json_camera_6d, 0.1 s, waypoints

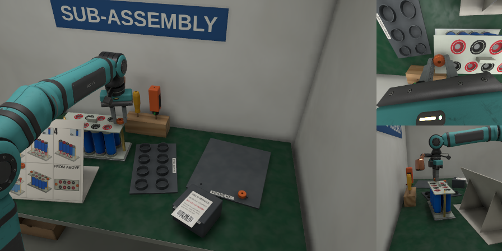R -261 -22 1098, -2 81 58, -99 6 -12, 27. Camera 1587, 2 -82 -58
{"arm": {"position": [-0.261, -0.022, 1.098], "rotation": [0.133, 0.580, -0.804, -0.991, 0.063, -0.119], "gripper": 0.027}}

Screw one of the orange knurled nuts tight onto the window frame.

{"arm": {"position": [-0.261, -0.023, 1.097], "rotation": [-0.649, 0.432, -0.626, -0.761, -0.392, 0.518], "gripper": 0.000}}
